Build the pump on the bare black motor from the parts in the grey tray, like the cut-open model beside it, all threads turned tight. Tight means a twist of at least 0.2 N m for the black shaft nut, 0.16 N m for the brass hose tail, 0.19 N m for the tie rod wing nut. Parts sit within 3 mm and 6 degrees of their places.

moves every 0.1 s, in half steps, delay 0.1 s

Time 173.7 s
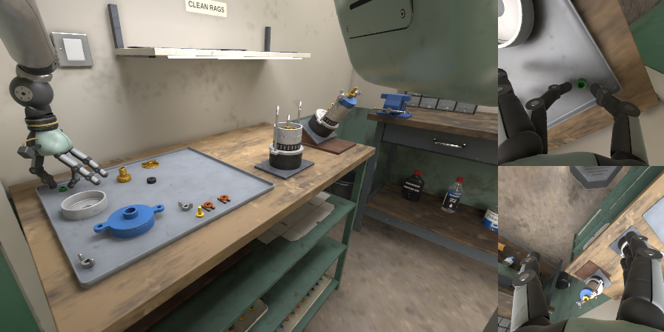C525 R599499401500600500400500497126t500425645i523574647m500574647r477574647e659407359 L377581395500600500400500491028t500523645i523397629m500478647r477398629e420473344

L504504498
L504512498
hold
hold
hold
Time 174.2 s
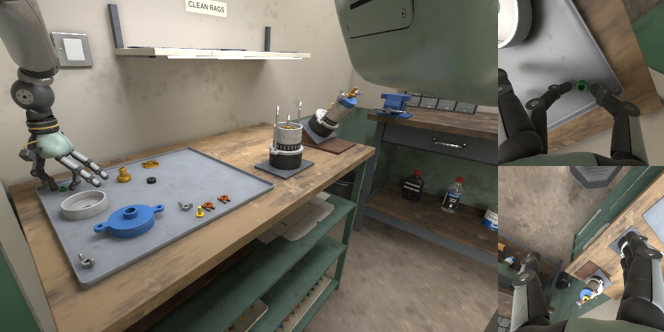C525 R599499401500600500400500497126t500425645i523574647m500574647r477574647e659407359 L377583395500600500400500491027t500523645i523397629m500478647r477398629e420474344

Lt500496500m500504500
Lt500492500m500507500
Lt500489500m500510500
Lt500494500m500505500
Lt500493499m500505500
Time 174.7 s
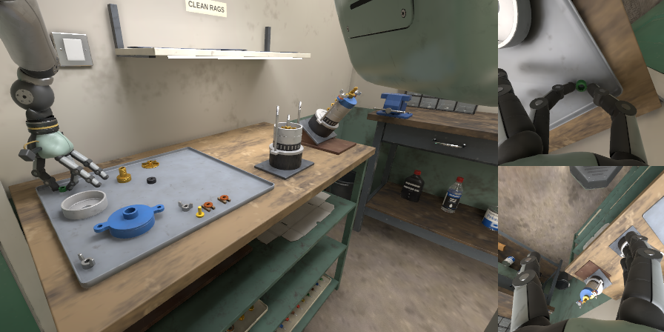C525 R599499401500600500400500497126t500425645i523574647m500574647r477574647e659407359 L377583395500600500400500491016t500518646i523397629m500485647r477398629e420474344

L505500496t500496498i500501501m500504498r500500501
Lt500493497i500505504m500509496r500503503
Lt500494497i500506505r500506505
Lt500493498i500506505m500509497r500506505
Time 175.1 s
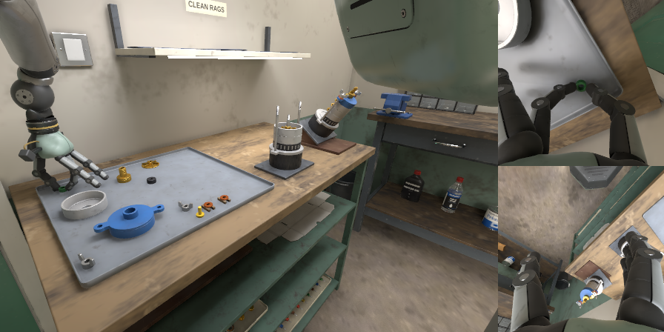C525 R599499401500600500400500497126t500425645i523574647m500574647r477574647e659407359 L377583395500600500400500491013t500517645i523400631m500486646r477399630e420474344

Lt500493498i500506505r500506505
Li500506505r500506505
Li500507505r500507505
Lr500507505
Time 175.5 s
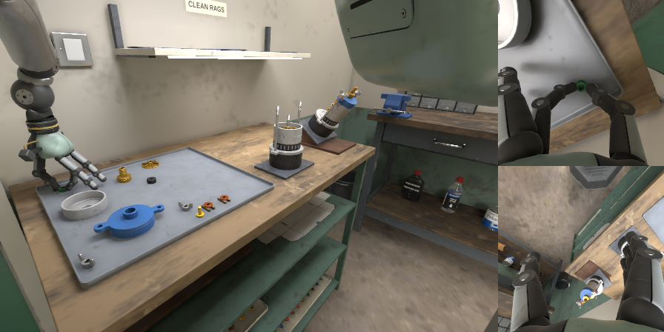C525 R599499401500600500400500497126t500425645i523574647m500574647r477574647e659407359 L377583395500600500400500491013t500517645i523406636m500486646r477406636e420474344

L504498498
L504496498i500503502r500504503
L504486498
L502472497i500503502r500501500
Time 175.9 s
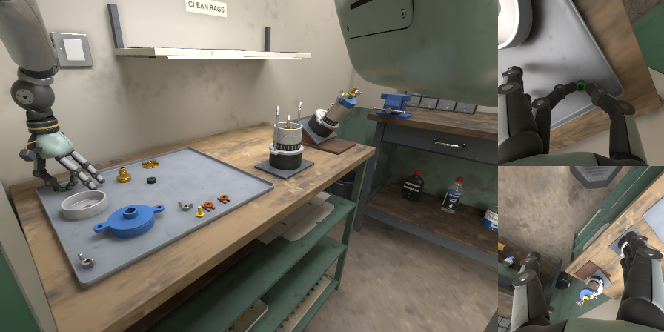C525 R599499401500600500400500497126t500425645i523574647m500574647r477574647e659407359 L377583395500600500400500491013t500516645i523411640m500486647r477411640e420474344

L511450498r500498498
L528424498500502500500
L557426498500504500500r500502501
L594452498500506500500
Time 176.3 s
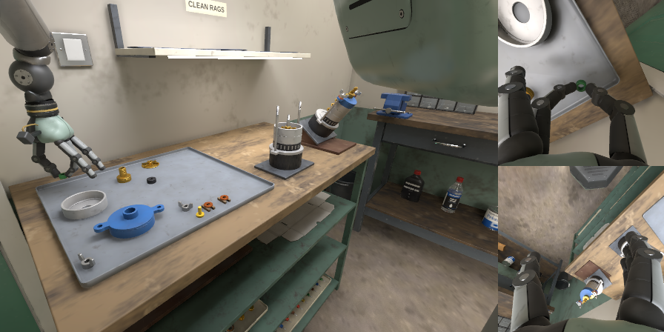C525 R599499401500600500400500497126t500425645i523574647m500574647r477574647e659407359 L381570395500600500400500492013t500516645i523413641m500486647r477411639e417468338

L616476498500506500500r500505503
L622484500500506500500
L623484503498508499500e499490492
L624482504500508497500e500488507
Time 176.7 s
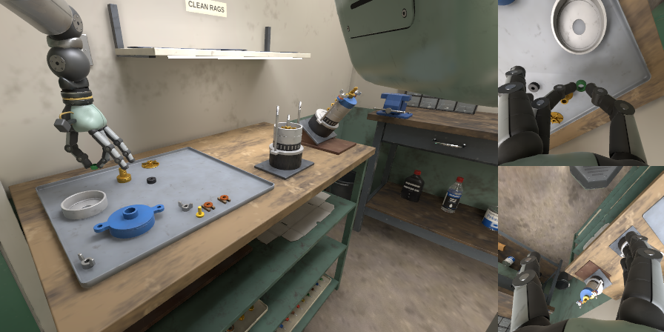C525 R599499401500600500400500497126t500425645i523574647m500574647r477574647e659407359 L406565395499600500400499497013t500516645i523413641m500486647r477415642e413464328

L621476509500508497500r500502501
L616472515500508500500
L614466526500508500500
L611460533498508499500
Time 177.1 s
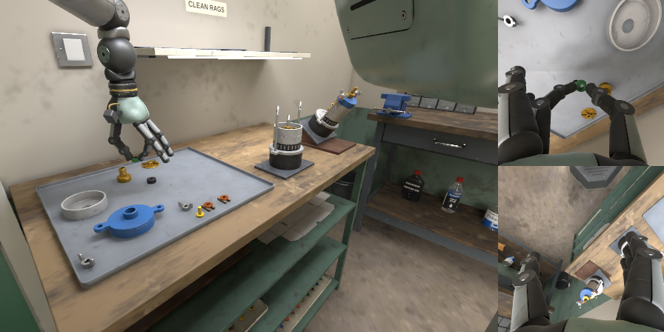C525 R599499401500600500400500497126t500425645i523574647m500574647r477574647e659407359 L432560398499600500400499503013t500516645i523413641m500486647r477417643e414462331

L607454543498508499500e529472574
L600452548500506500500e540454582
L599448554501508498500e548448582
L593446555498508499500e556446581
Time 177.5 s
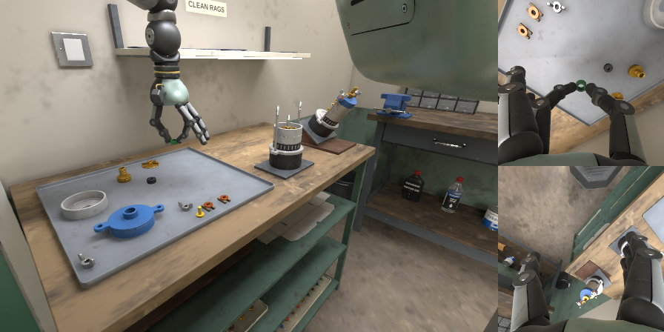C525 R599499401500600500400500497126t500425645i523574647m500574647r477574647e659407359 L455550408499600500400499508012t500516645i523413641m500486647r477417643e420456346

L594444558500508500500e563446578
L593444555500506500500e571444574
L591446554500506500500e576454570
L592446557501508498500e577464564
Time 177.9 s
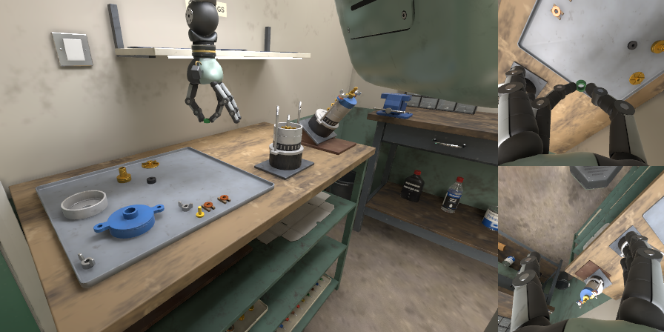C525 R599499401500600500400500497126t500425645i523574647m500574647r477574647e659407359 L475539420500600500401500514012t500516645i523413641m500486647r477417643e433444362

L598450556501508498500e590456560
L600454553500508500500e596460558
L604464546500506500500e597476553
L611478541501506498500
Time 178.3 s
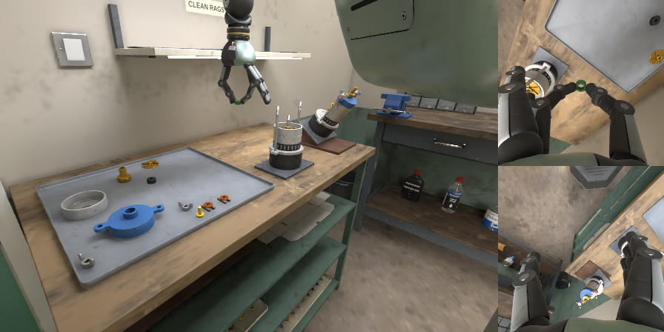C525 R599499401500600500400500497126t500425645i523574647m500574647r477574647e659407358 L496528432500600499402500520012t500516645i523413641m500486647r477417643e452435374

L614488536503506500500
L613494530502506501500
L607506526500504500500
L597524522501504498500
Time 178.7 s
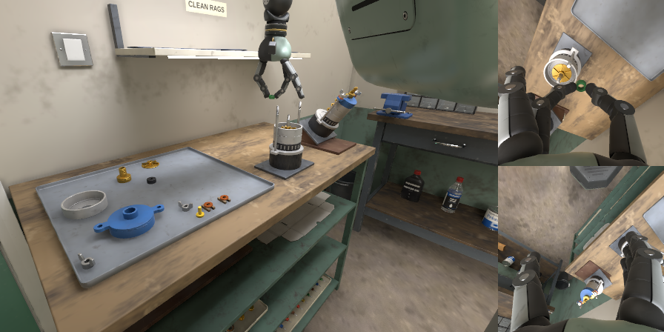C525 R599499401500600500400500497126t500425645i523574647m500574647r477574647e659407358 L522526440500600500403500524012t500516645i523413641m500486647r477417643e473434384

L567540515
L528552505
L501544498
L495520497
